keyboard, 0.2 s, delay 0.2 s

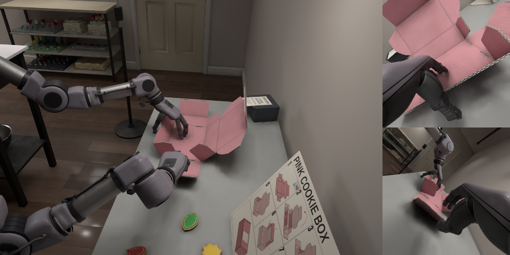R -36 630 684, 26 84 47, 7 -50 86, 41, tips 15 19 124, 23 75 125, 5 76 125, -11 40 66, -27 38 59. L -75 686 975, -6 99 -9, -99 -5 14, 96, tips 16 12 121, 25 -99 127, 5 -107 124, -16 -106 122, -40 -102 103. Base. Camera 1506, 1 56 83, 100 -2 0

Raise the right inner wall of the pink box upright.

R> a7 f2 s1 i2 e1 j3 x1 thumb 0 -3 0 index 0 2 0 middle 0 1 0 ring 0 -1 -1 little 0 0 1 L> x1
